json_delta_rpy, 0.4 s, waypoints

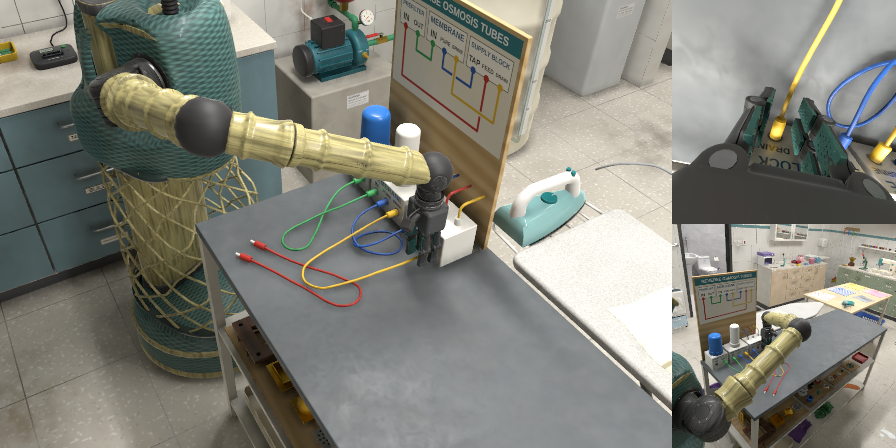R 871 -69 52, -1 -1 -100, -91 42 0, 34. Camera 1343 -1105 1122, -43 62 -66, 82 57 1

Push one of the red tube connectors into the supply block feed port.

{"arm": {"position": {"x": 0.1, "y": -1.1, "z": 5.8}, "rotation": {"roll": 0.0, "pitch": 0.0, "yaw": 0.5}, "grip": 0.35}}
